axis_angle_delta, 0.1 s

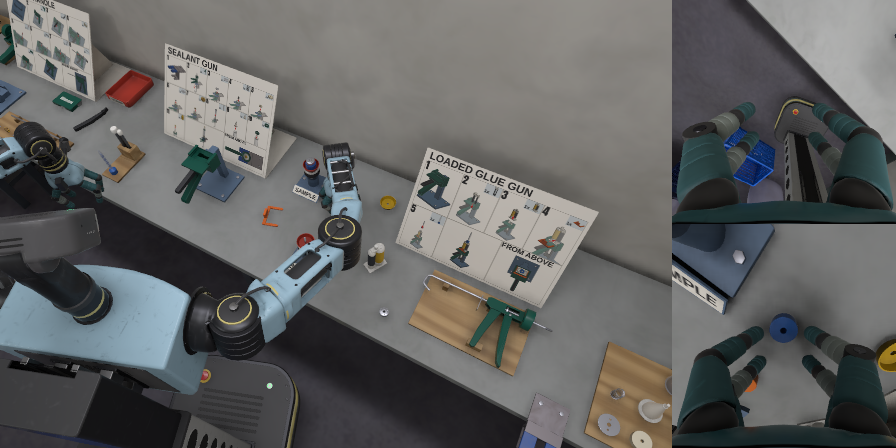R 587 -330 27, 0 0 -100, 34 -94 0, 41, tips 19 -29 131, 19 29 131, -19 29 131, -19 -29 131. L 421 328 191, 0 0 -100, 34 -94 0, 59, tips 19 37 131, 19 -38 131, -19 -37 131, -19 37 131. Base. Camera -160 -485 1180, 50 12 -86, 15 -99 -5

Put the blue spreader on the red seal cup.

right position: 0.1 0.0 -0.9; rotation: -0.27 -0.93 -0.24 0.1; gripper: 4.1; thumb: 0.0 0.0 0.0; index: 0.0 0.0 0.0; middle: 0.0 0.0 0.0; ring: 0.0 0.0 0.0
left position: 0.0 0.0 0.0; gripper: 5.8; thumb: 0.0 0.0 0.0; index: 0.0 0.0 0.0; middle: 0.0 0.0 0.0; ring: 0.0 0.0 0.0
base: 0.0 0.0 0.0
